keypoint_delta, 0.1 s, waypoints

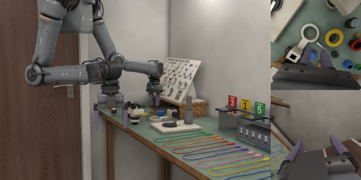R -93 334 1231, 0 100 0, -99 0 -15, 94. L 120 426 2096, 0 100 0, -82 0 57, 33. Base. Camera 528, 0 16 99, 100 0 0

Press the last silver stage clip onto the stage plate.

R500500500 L494503510495501491506501512 B500500500
